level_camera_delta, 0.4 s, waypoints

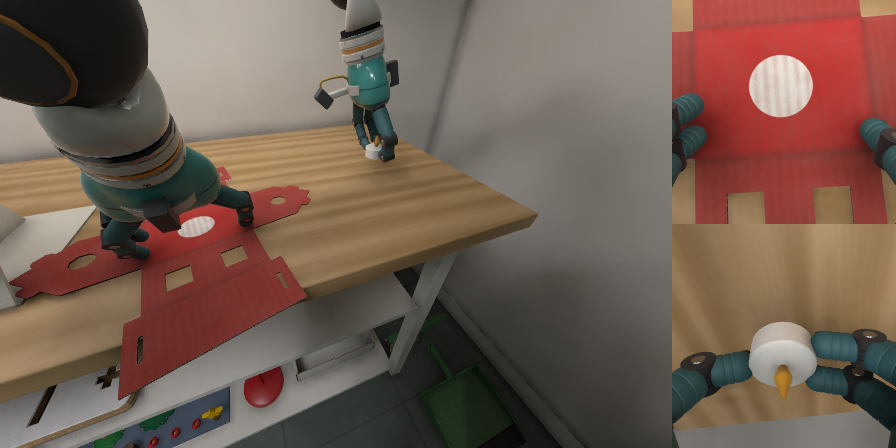R 78 158 401, 26 96 6, -23 0 97, 30, tips 0 -25 130, 12 23 130, -12 20 130. L -180 186 219, -28 85 45, 89 5 45, 102, tips 0 60 145, 12 -59 147, -12 -60 146. Base. Head -32 39. Camera 205, 0 63 78, 100 0 0

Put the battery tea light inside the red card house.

R500500501500500500485t500506498i500493497m500497499 L507508501498500500499t500501500i500501500m500503501 B500500500
